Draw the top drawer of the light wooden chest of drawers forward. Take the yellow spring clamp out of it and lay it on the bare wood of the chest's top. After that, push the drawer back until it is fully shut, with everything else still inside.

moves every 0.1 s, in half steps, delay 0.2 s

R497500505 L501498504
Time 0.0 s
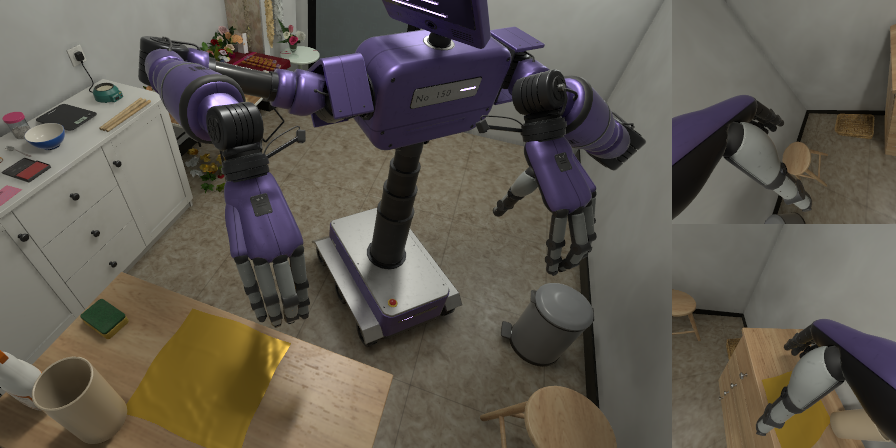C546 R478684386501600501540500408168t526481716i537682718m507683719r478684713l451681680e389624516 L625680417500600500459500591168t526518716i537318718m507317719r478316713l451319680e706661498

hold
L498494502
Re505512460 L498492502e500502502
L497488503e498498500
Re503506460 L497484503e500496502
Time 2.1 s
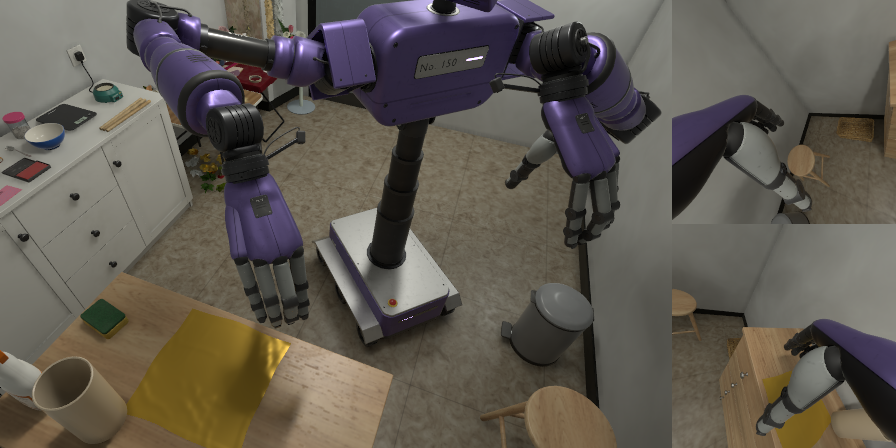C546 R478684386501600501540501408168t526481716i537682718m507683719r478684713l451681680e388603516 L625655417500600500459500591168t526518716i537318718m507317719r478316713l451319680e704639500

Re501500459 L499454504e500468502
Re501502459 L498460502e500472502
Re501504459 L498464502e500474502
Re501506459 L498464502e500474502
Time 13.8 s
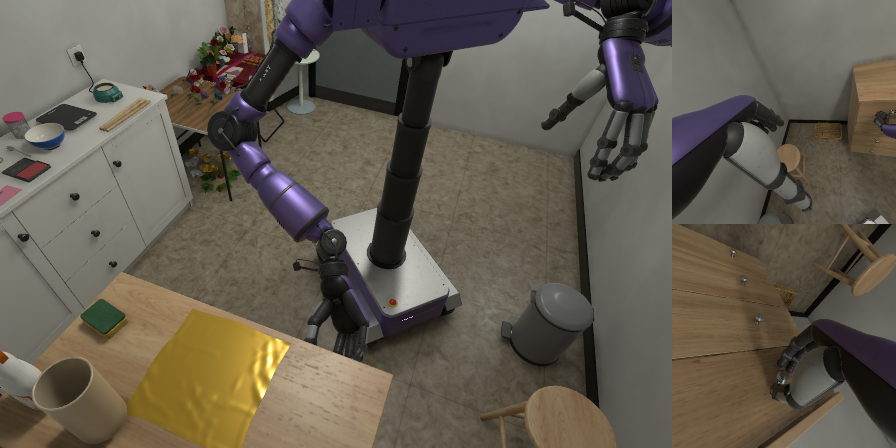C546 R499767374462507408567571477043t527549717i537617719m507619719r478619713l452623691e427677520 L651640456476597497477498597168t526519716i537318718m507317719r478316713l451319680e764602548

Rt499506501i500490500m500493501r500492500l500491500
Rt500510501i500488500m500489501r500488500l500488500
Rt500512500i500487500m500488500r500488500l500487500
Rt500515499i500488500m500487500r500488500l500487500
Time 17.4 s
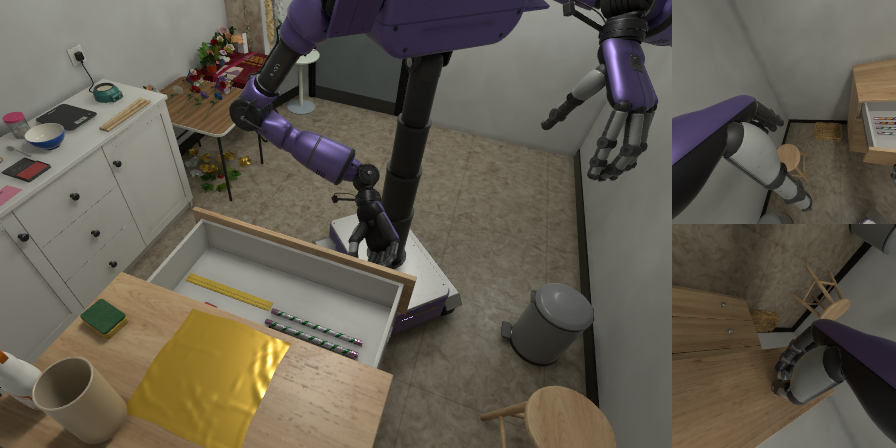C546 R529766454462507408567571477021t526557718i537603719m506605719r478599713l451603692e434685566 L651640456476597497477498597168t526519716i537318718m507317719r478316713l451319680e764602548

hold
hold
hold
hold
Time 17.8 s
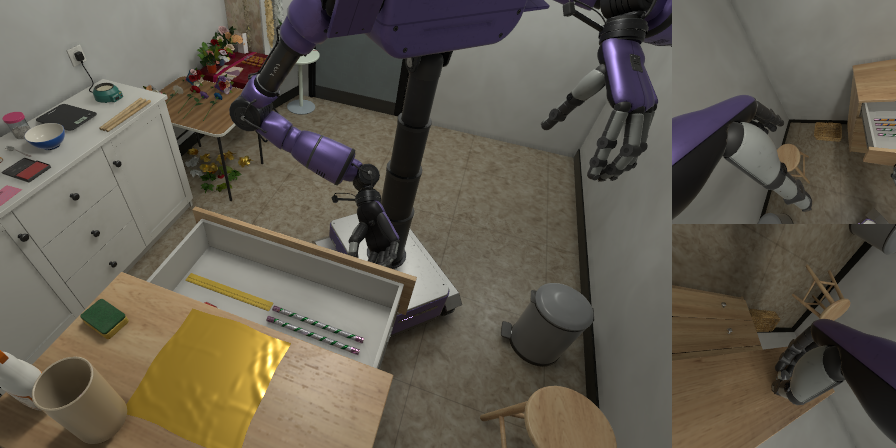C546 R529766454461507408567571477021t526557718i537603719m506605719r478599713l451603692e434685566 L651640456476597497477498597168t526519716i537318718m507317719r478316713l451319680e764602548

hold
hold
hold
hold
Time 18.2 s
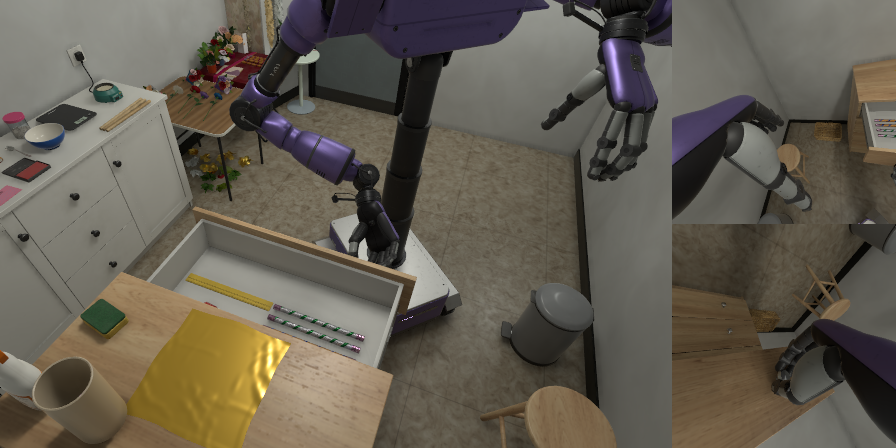C546 R529766454461507408567571477021t526557718i537603719m506605719r478599713l451603692e434685566 L651640456476597497477498597168t526519716i537318718m507317719r478316713l451319680e764602548

hold
Rt503532490i499484495m501492497
Rt501513497i499493498m500497499
Rt500499500i500501500m500501500
R507502513t500499500i500502500m500502500r500502500l500502500
Rt500499499i500504500m500503500r500504500l500504500
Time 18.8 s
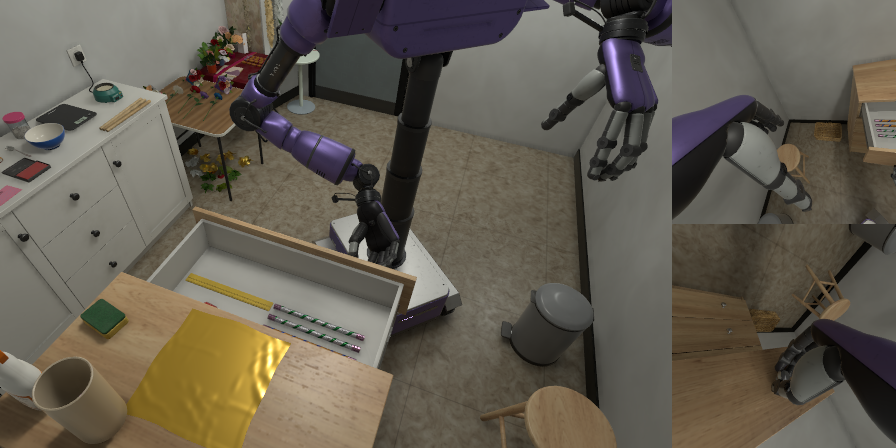C546 R529766454462507408567571477022t526556718i538603719m506605719r478599713l451603692e434685566 L651640456476597497477498597168t526519716i537318718m507317719r478316713l451319680e764602548

Rt500499499i500505500m500504500r500505500l500505500
Rt500495499i500509500m500508500r500514500l501513500
Rt501495499r500513500l500512500
Rt501497500i499505500m501504500
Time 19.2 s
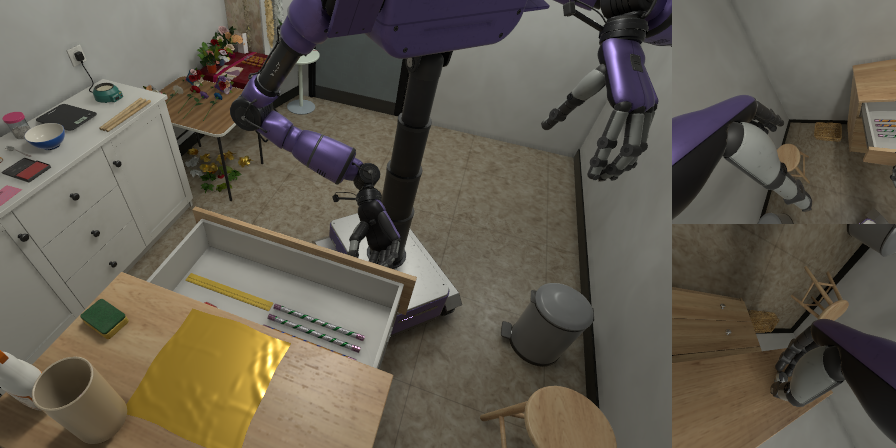C546 R530767455462507408567571478030t526551718i537607719m506609719r478603713l451607692e434685566 L651640456476597497477498597168t526519716i537318718m507317719r478316713l451319680e764602548

Rt501500500
R499500504t500502500
R504500518
R512498536t500498500i500503500m500503500r500503500l501503499
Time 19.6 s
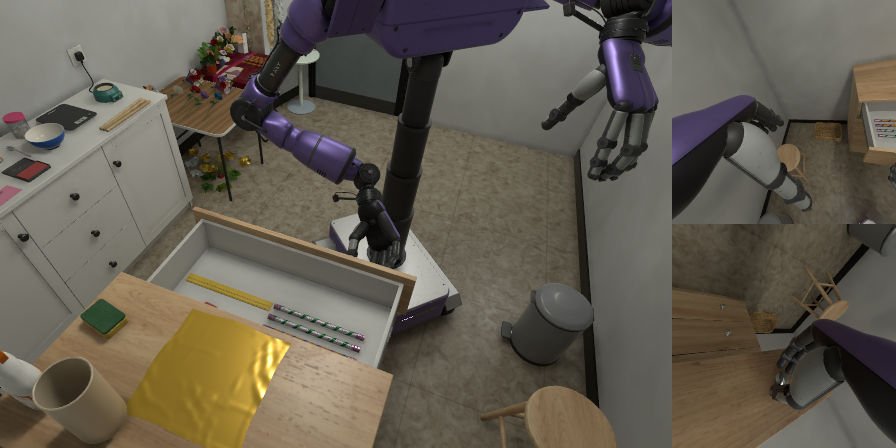C546 R530767455462507408567571478042t526547718i537615719m507615719r478616713l451619692e434685566 L651640456476597497477498597168t526519716i537318718m507317719r478316713l451319680e764602548

R516490556496506491500t500489500i500511500m500511500r500511500l501512499
R516480564490512482500t500481500i500519500m500519500r500516500l500519500
R508466556489518476500t500477500i500522500m500520500r500517500l501518500
R495454540488520474500i500515500m500515500r500516500l501511500e519504529
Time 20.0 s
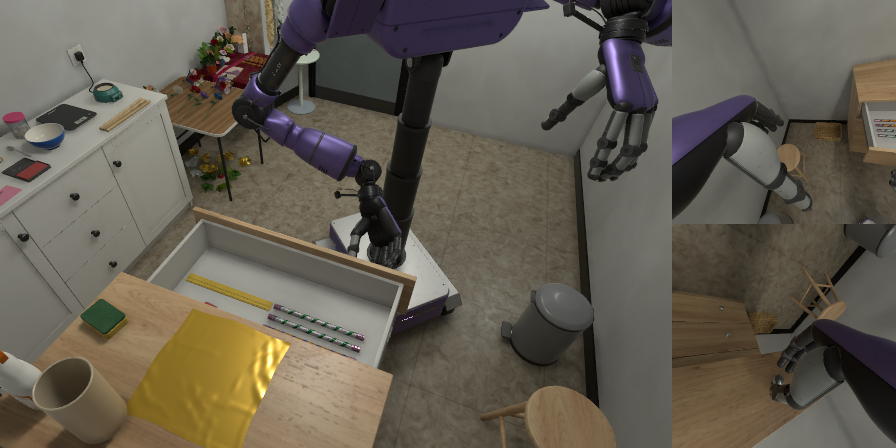C546 R532766462461508408569568476049t526544718i537620719m507620719r478621713l452624691e435685571 L651640456476597497477497597168t526519716i537318718m507317719r478316713l451319680e764602548

R485448524486522472500l500508500
R477446515484522473500
R474444510484522475500
R471444506484522475500
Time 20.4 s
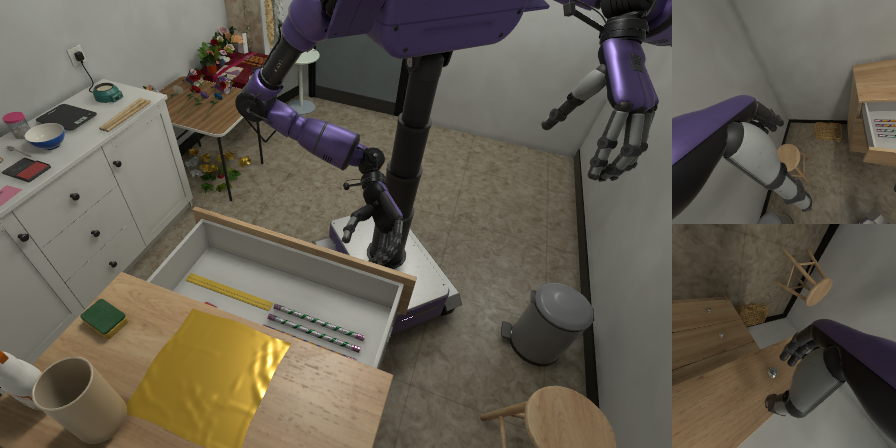C546 R531757471450510414577551461093t526522718i537642719m507642719r478642713l453644691e436684580 L651640456476597497477498597168t526519716i537318718m507317719r478316713l451319680e764602548

R470446503484522475500
R469450499484522475500
R466450493482522475500
R463452492483522477500
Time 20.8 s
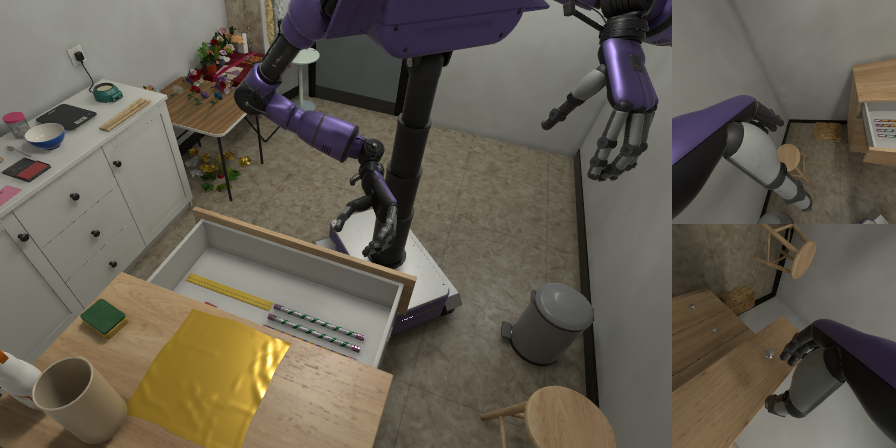C546 R524746473440515421579529446094t526522718i537642719m507642719r478643713l452647691e434681585 L651640456476597497477498597168t526519716i537318718m507317719r478316713l451319680e764602548

R461454490485524477500
R460458486484524475500e518514496
R457460483482524475500
R457464483483524477500
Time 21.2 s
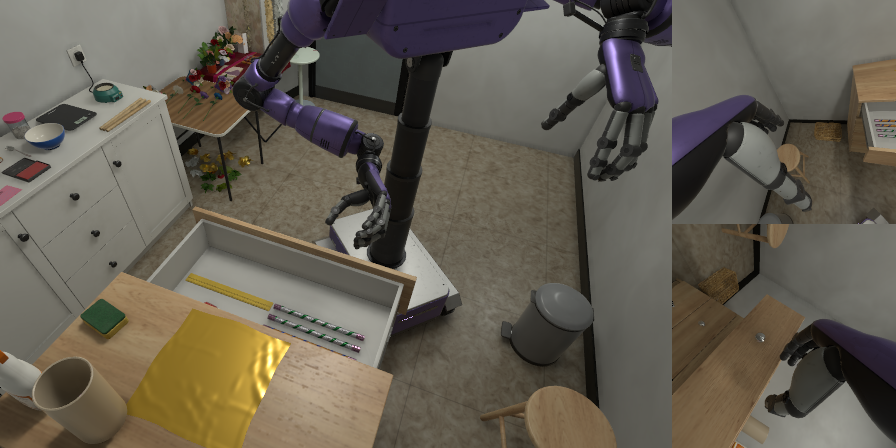C546 R516736472432521430572507431094t526522718i537642719m507642719r478643713l452647691e434679589 L651640456476597497477497597168t526519716i537318718m507317719r478316713l451319680e764602548

R455466481483524477500
R454468479483522477500
R454470477483522477500
R454472475483524477500
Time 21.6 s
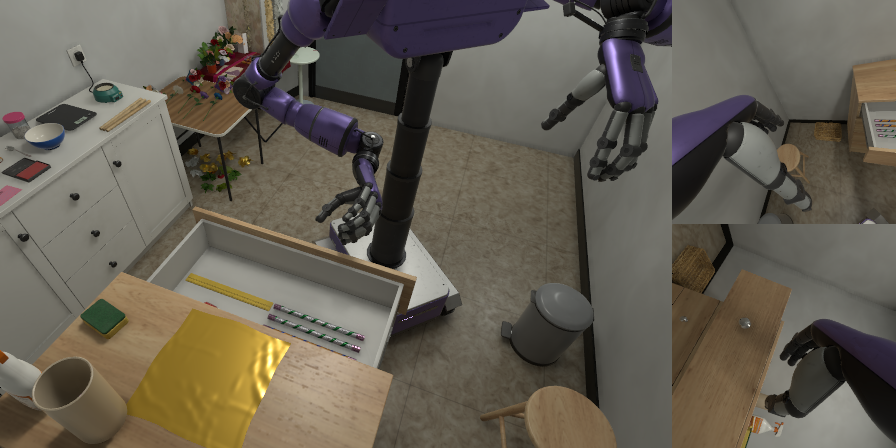C546 R507729468426529440559486421094t526522718i537642719m507642719r478643713l452647691e434678590 L651640456476597497477498597168t526519716i537318718m507317719r478316713l451319680e764602548

R451476474483524477500
R451478474483524477500e527526482
R451482474483524477500
R451484474483524477500
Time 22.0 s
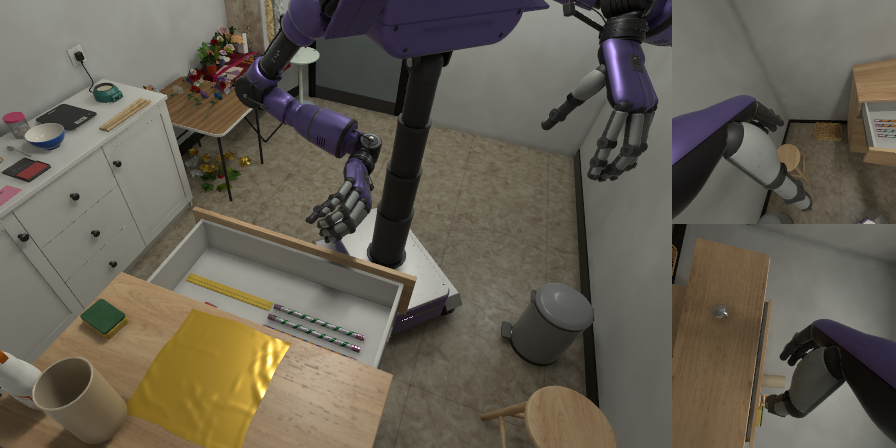C546 R497724463423537449540467415094t526522718i537642719m507642719r478643713l452647691e435679592 L651640456476597497477498597168t526519716i537318718m507317719r478316713l451319680e764602548

R449486472483522477500
R449488472481522478500
R449490474481524478500
R449494474483524477500e535532474
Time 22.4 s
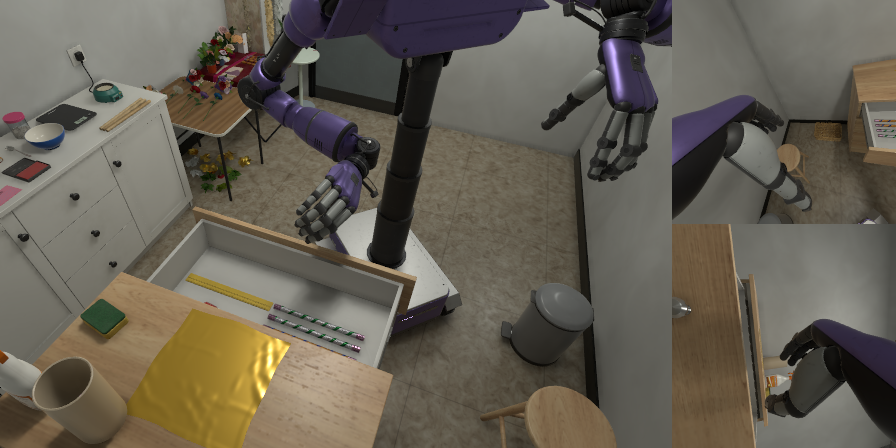C546 R486722458423547457518451415094t526522718i537642719m507642719r478643713l452647691e438680591 L651640456476597497477498597168t526519716i537318718m507317719r478316713l451319680e764602548

R449496472483524477500e532532470
R447498473481522478500e535532472
R447500475481522480500e537532473
R447500475481524480500e536532469
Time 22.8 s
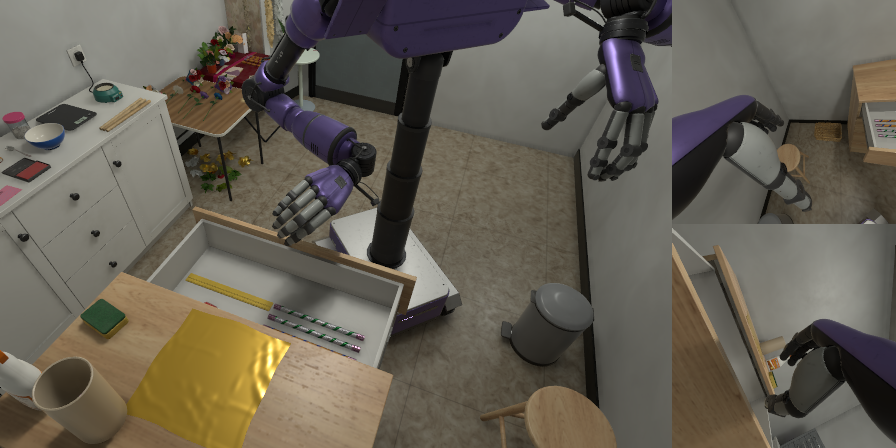C546 R476721452426556464492440421094t526522718i537642719m507642719r478643713l452647691e441683591 L651640456476597497477498597168t526519716i537318718m507317719r478316713l451319680e764602548

R447502473481524478500
R447506473483522477500
R445510475483522479500
R444510478481524480500
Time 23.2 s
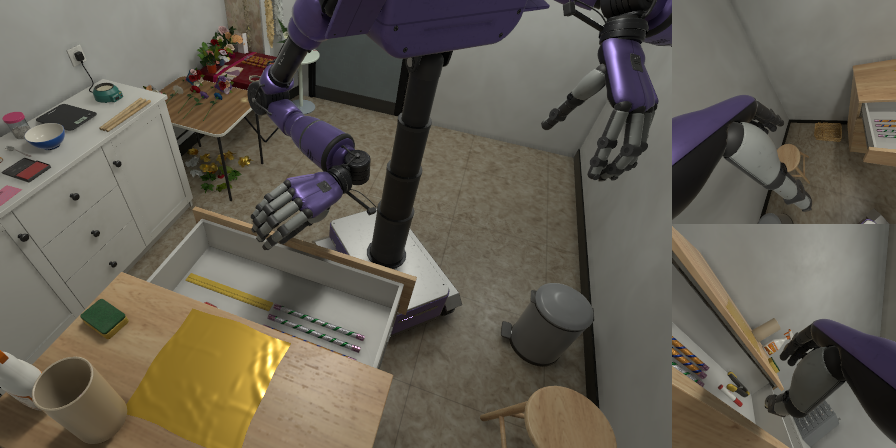C546 R465723446431565469468434433094t526522718i537642719m507642719r478643713l452647691e446686589 L651640456476597497477498597168t526519716i537318718m507317719r478316713l451319680e764602548

R446512477481524478500e538532461
R445512475481524480500e534532458
R444514478481524480500e536530457
R444516478481524480500e538530459
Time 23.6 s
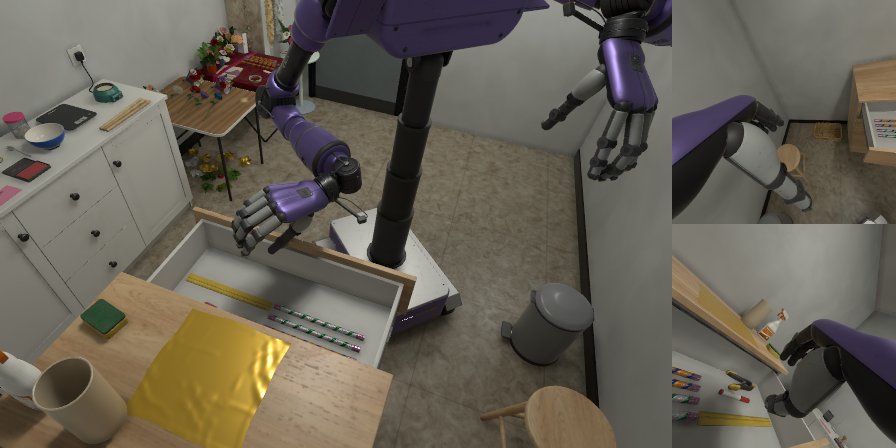C546 R453726441439574472445434448094t526522718i537642719m507642719r478643713l452647691e452690587 L651640456476597497477498597168t526519716i537318718m507317719r478316713l451319680e764602548

R442518478481522480500e536528459
R442520480481522480500e535528455
R442522480481524480500e515522448
R444524478479524480500e496516437
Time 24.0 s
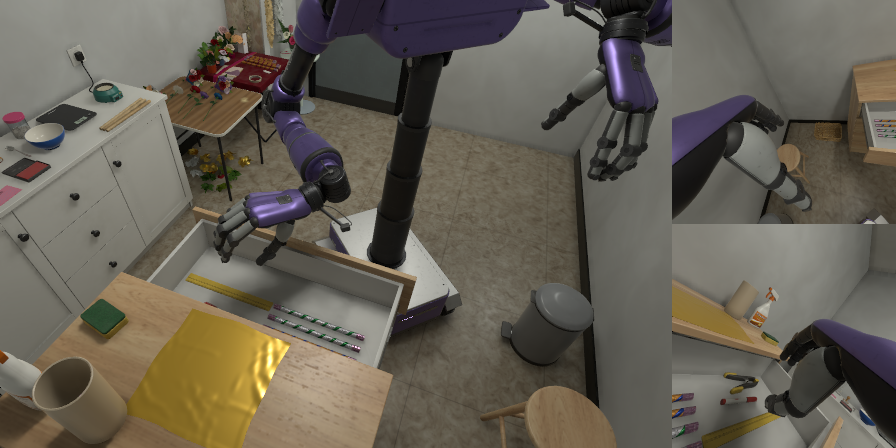C546 R442730436448580471426440468094t526521718i537642719m507642719r478643713l452647691e457693584 L651640456476597497477498597168t526519716i537318718m507317719r478316713l451319680e764602548

R441528476481522480500e499516439
R439532477483522477500e517520445
R439534475481522478500e529522444
R439538473481524480500e530524442
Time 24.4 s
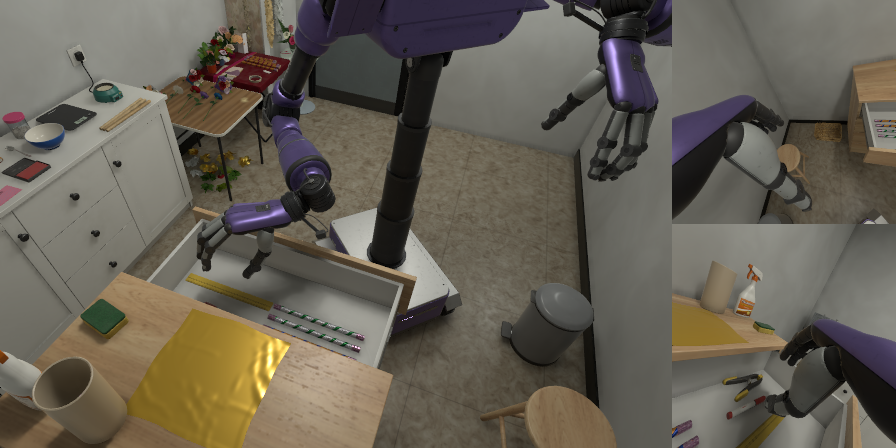C546 R430737430457584468413452489094t526521718i537642719m507642719r478643713l452647691e457695578 L651640456476597497477498597168t526519716i537318718m507317719r478316713l451319680e764602548

R436550469481522480500e529524436
R433558464481522480500e526522431
R434564461484520481500e521518428
R438562460486516485500e516514425
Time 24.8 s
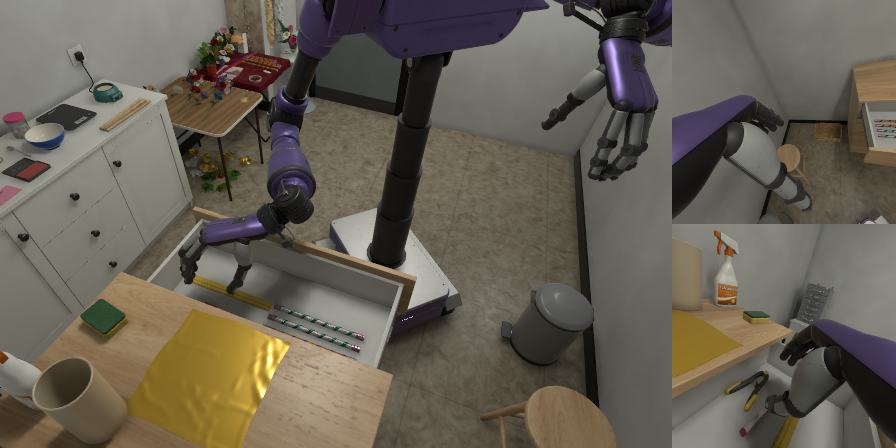C546 R418746423467587462406469510094t526522718i537642719m507642719r478643713l452647691e461698572 L652640456476597496477498597168t526519716i537318718m507317719r478316713l451319680e764602548

R452552468490512490500e512510432
R468536476495508495500
R483518489
hold
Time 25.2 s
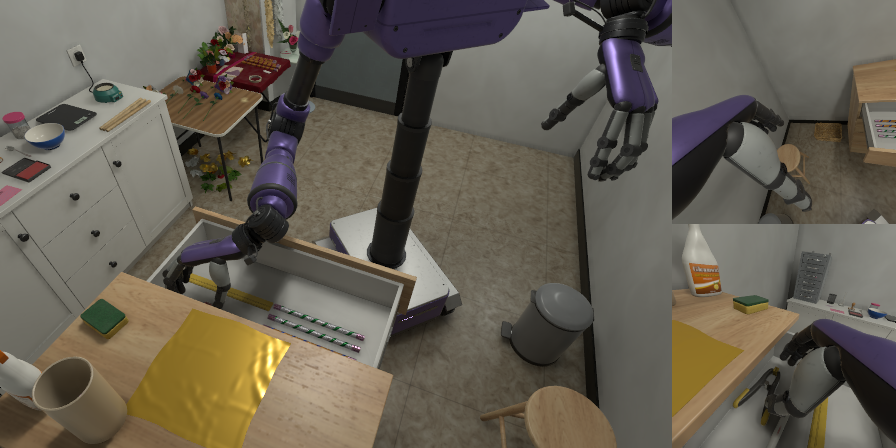C546 R405760414475587457404484524094t526521718i537642719m507642719r478643713l452647691e463700562 L651640456476597496477498597168t526519716i537318718m507317719r478316713l451319680e764602548

hold
hold
R487514497498500500500
R475528491
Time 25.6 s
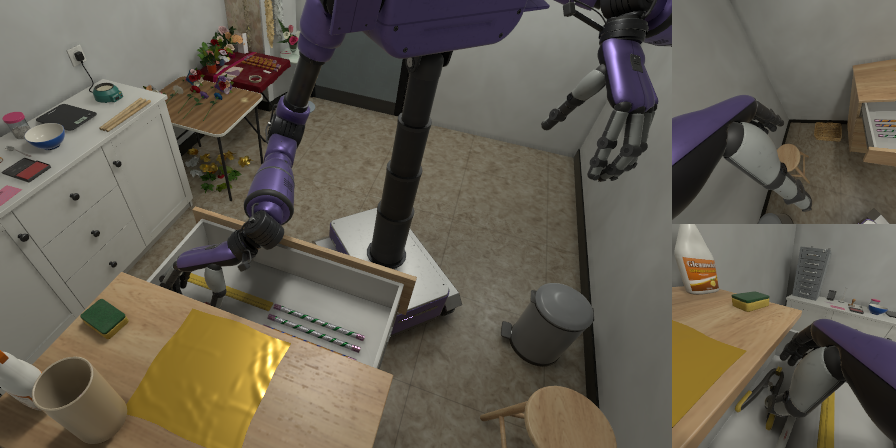C546 R403762413474587457405484525094t526521718i537642719m507642719r478643713l452647691e463700560 L651640456476597497477498597168t526519716i537318718m507317719r478316713l451319680e764602548

R468538487
R468538485
R472534484
R479526486e494500454
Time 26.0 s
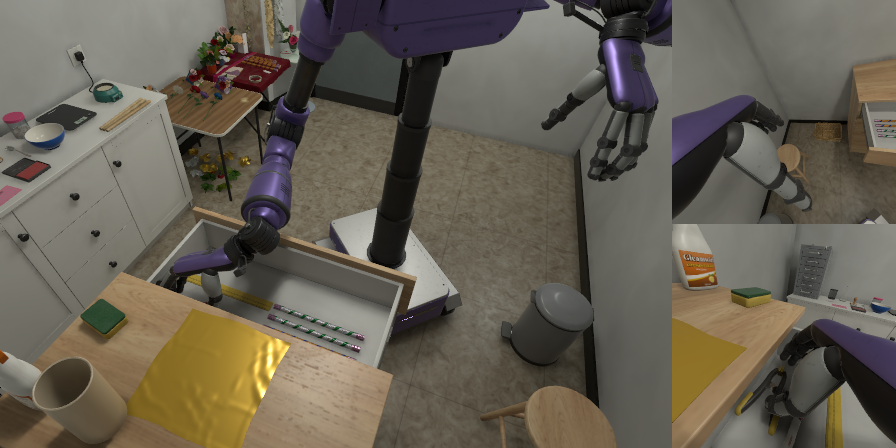C546 R399768411474586456405484525094t526521718i537642719m507642719r478643713l452647691e463700557 L651640456476597497477498597168t526519716i537318718m507317719r478316713l451319680e764602548

R489514494
R494512501
Rt498511500i500492500m500492500r500492500l500492500
Rt498514500i500488500m500488500r500488500l500489500
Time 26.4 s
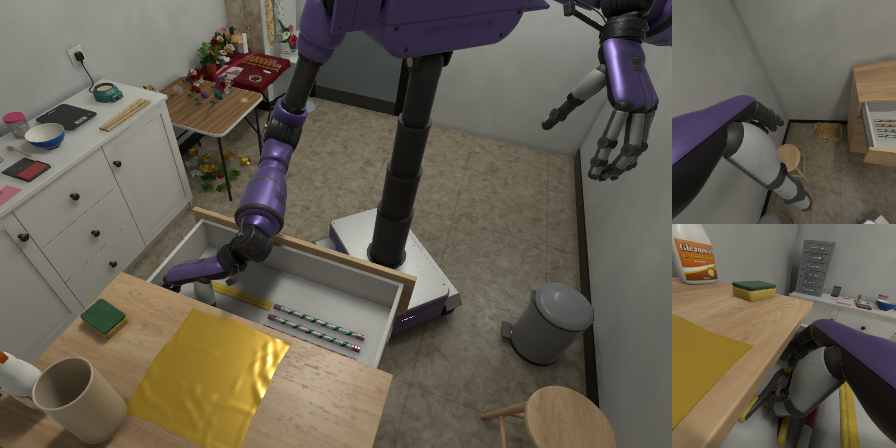C546 R395772408475586456404485525094t528522717i537642719m507642720r478643713l452647691e461700554 L652640457476597497477498597168t526519716i537318718m507317719r478316713l451319680e764602548

Ri500488500m500488500r500488500l500489500
Rt499510500i500488500m500488500r500488500l500489500
Rt499509500i500495500m500499500r499488500l500490500
Rt499497500i500495500m500501499r499488500l500496500
